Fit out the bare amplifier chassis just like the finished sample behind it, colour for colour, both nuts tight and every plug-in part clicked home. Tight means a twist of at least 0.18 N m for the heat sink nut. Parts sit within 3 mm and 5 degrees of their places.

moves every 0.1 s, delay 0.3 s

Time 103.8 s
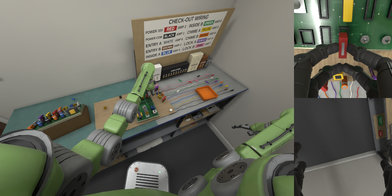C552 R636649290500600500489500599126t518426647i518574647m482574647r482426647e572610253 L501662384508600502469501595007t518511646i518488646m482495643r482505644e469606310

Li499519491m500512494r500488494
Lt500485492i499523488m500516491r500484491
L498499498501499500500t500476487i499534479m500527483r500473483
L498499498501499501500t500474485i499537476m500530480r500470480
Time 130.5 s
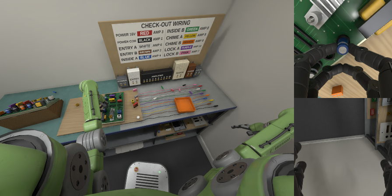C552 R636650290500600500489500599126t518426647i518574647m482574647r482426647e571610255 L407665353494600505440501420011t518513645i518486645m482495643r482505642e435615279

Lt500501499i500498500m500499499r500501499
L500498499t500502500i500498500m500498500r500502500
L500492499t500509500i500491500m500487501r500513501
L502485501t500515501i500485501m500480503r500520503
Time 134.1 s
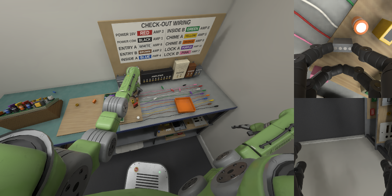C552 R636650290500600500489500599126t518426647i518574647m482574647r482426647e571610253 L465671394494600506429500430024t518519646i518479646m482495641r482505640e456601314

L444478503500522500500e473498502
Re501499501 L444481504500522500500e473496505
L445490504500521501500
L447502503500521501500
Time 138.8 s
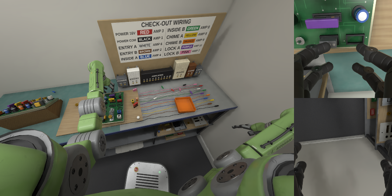C552 R636649289500600500489500599126t518426647i518574647m482574647r482426647e571609253 L407658393500599515400501498039t518528646i518473647m482475646r482525646e427605307

L459516480505512499500r500501500
L473516487504508500500
L487514494502504500500
L496508497
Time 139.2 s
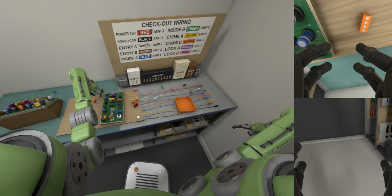C552 R636649290500600500489500599126t518426647i518574647m482574647r482426647e572609254 L386662384506597524402501519038t518527646i518473647m482473646r482526646e417611300

hold
hold
hold
L500505499501499501500t500498500i500503500m500502500r500498500
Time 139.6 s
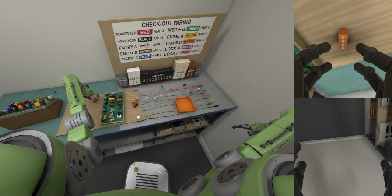C552 R636649290500600500489500599126t518426647i518574647m482574647r482426647e572609253 L381667381508596527403501525038t518527646i518473647m482473646r482527646e416613298

L500510499t500492500i500508500m500507500r500492500
L501509499t500488500i500512500m500511500r500488500
L500505499t500488500i500512500m500511500r500488500
L500503499t500495500i500508500
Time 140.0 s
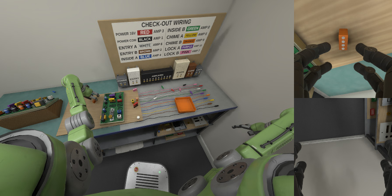C552 R636649290500600500489500599126t518426647i518574647m482574647r482426647e572609253 L381668381507596527403500524036t518526646i518474647m482474646r482526646e416614298

Lt500493497i500510496m500510497r500490496
Lt500484493i500522489m500521490r500478489
Lt500476487i500533480m500531481r500468481
Lt500475486i500534479m500527483r500473483
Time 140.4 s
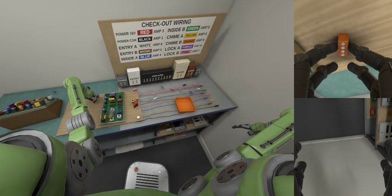C552 R636649290500600500489500599126t518426647i518574647m482574647r482426647e572609253 L381671381506596527403500524013t518515647i518485647m482485646r482514646e416615298

Lt500475487r500475485
Lt500476487i500535480
L500498499
Li500535479
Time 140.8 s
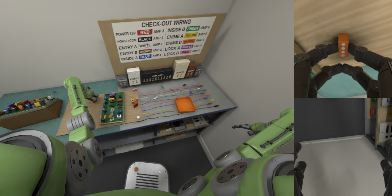C552 R636649290500600500489500599126t518426647i518574647m482574647r482426647e572609253 L381671381506596527403500524008t518512645i518487645m482494642r482504642e416615298

L501498499500498500500
L504494501500491500500
L507490504500482500500
L511489507500470500500
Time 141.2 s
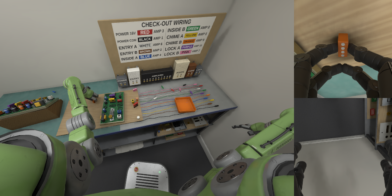C552 R636649290500600500489500599126t518426647i518574647m482574647r482426647e572609253 L381671381506596527403500523008t518512645i518487645m482494642r482504642e416615298

L515489509500461500500
L516489509500458500500
L516490508500458500500
L516490507500458500500
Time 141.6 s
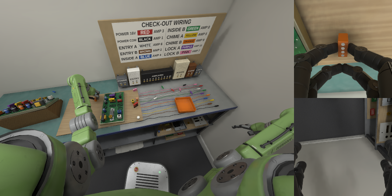C552 R636649290500600500489500599126t518426647i518574647m482574647r482426647e572609253 L385666385494596527402500481008t518512645i518487645m482494642r482504642e422614298

L516490507500457500500
L517492507501457499500
L518494506501457500500e511482520
L519496505500457500500e510480524
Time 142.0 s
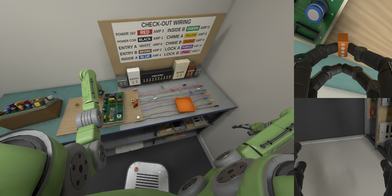C552 R636649290500600500489500599126t518426647i518574647m482574647r482426647e572609253 L392662388479596518433500426008t518512645i518487645m482494642r482504642e428609303

L519498505500459499500
L515501504500467499500
L510503502500476500500e504486517
Re501500501 L506502500501487500500e502497509
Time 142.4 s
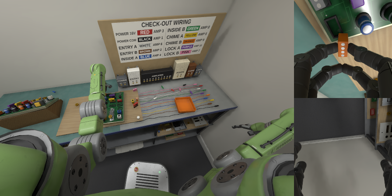C552 R636649290500600500489500599126t518426647i518574647m482574647r482426647e572609253 L400661390472596503491500400008t518512645i518487645m482494642r482504642e433600313

L501500499501496500500
hold
hold
Lt500475487i500536478m500527484r500474484
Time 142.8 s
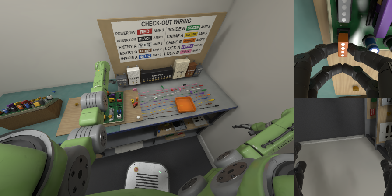C552 R636648289500600500489500599126t518426647i518574647m482574647r482426647e572608253 L403661391472596496514500401008t518512645i518487645m482494642r482504642e434596317

L500500498t500475486i500537477m500528483r500473483
L499500498500500499500
L499503498
L499505498
L500507498
